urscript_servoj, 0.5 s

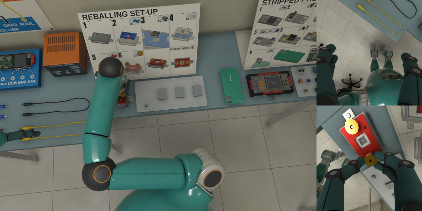R joints 168 -23 124 106 69 91 -166, 499 -163 71, 1 1 -100, 53 -85 0, 16, tips 0 -16 145, 12 18 147, -12 16 146. L joints 164 70 -87 85 -54 115 -34, 469 194 274, 0 0 -100, 0 -100 0, 126, tips 0 75 145, 12 -74 147, -12 -74 147. Torso joints 277. Base. Camera 162 -96 987, 23 -16 -96, -58 -81 0
servoj([2.9320, -0.3952, 2.1561, 1.8445, 1.2074, 1.5842, -2.9025]) # right
rq_move(223) # right
set_thumb([0.000, -0.016, 0.145]) # right
set_index([0.012, 0.018, 0.147]) # right
set_middle([-0.012, 0.016, 0.146]) # right
servoj([2.8639, 1.2247, -1.5157, 1.4834, -0.9499, 2.0103, -0.5909]) # left
rq_move(0) # left
set_thumb([0.000, 0.075, 0.145]) # left
set_index([0.012, -0.074, 0.147]) # left
set_middle([-0.012, -0.074, 0.147]) # left
set_torso([0.277])
set_base([0.000, 0.000, 0.0000])

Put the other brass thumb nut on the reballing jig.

servoj([2.9082, -0.4099, 2.1689, 1.8612, 1.2379, 1.5584, -2.9083]) # right
rq_move(253) # right
set_thumb([0.000, -0.003, 0.140]) # right
set_index([0.012, 0.005, 0.142]) # right
set_middle([-0.012, 0.007, 0.142]) # right
